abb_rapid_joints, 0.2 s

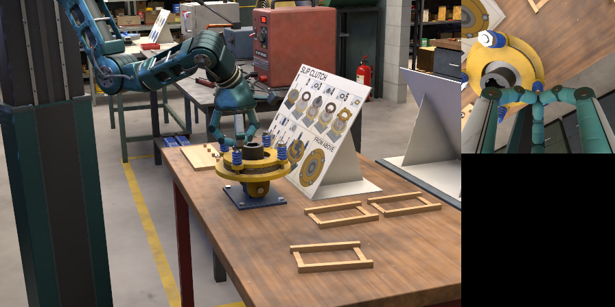R joints -17 21 90 38 -95 118, 475 194 148, 1 1 -100, -3 -100 -1, 7, tips 0 -11 135, 10 6 135, -11 6 135. Torso joints 824. Base. Camera 1456 -641 529, -74 61 -29, 65 76 -4
MoveAbsJ [-17.4,21.2,90.4,37.6,-94.6,118.3], vmax, fine, tool0;
g_MoveTo 6.8;
Set_thumb [0.0,-11.3,134.6];
Set_index [10.0,5.8,134.7];
Set_middle [-10.5,6.1,134.6];
Set_torso [824.2];
Set_base [0.0,0.0,0.0];

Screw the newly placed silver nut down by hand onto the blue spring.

MoveAbsJ [-20.3,16.3,96.5,24.4,-80.8,144.0], vmax, fine, tool0;
g_MoveTo 9.8;
Set_thumb [0.0,-13.8,137.6];
Set_index [11.7,6.5,137.5];
Set_middle [-11.6,6.3,136.8];
